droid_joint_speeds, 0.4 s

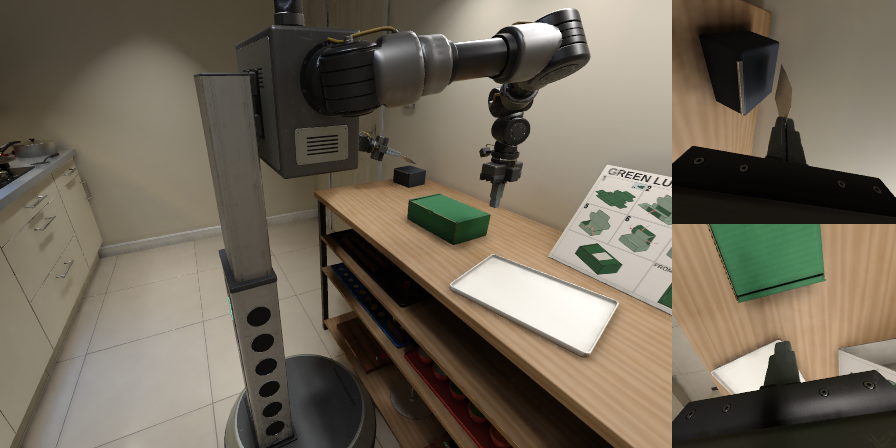R joints 100 18 -122 83 -63 12 -114, 583 -191 158, 0 0 -100, 100 1 0, 0. L joints 69 59 -111 72 22 0 7, 712 475 161, 91 -26 -32, 34 3 94, 0. Torso joints 870. Base. Camera -210 -781 499, 39 82 -42, 90 -43 -1

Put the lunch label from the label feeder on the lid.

[0.00, 0.00, 0.00, 0.00, 0.00, 0.00, 0.00, 1.00, 0.00, 0.04, -0.01, 0.49, 0.02, -0.40, -0.19, 1.00, 0.000, 0.000, 0.000, 0.000]
